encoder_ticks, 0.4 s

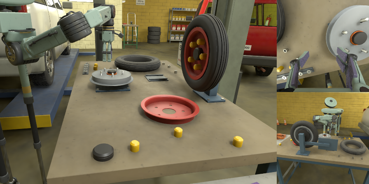R joints 25 110 -73 111 -65 98 88, 570 242 124, 0 -1 -100, 6 -100 1, 82. Torso joints 618. Base. Camera 885 -872 357, -12 93 -35, 99 14 3
2334,3295,1219,3316,1305,3166,3047,82,618,0,0,2048

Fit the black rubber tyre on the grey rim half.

2139,3271,1185,3181,1250,3189,2765,82,617,0,0,2048
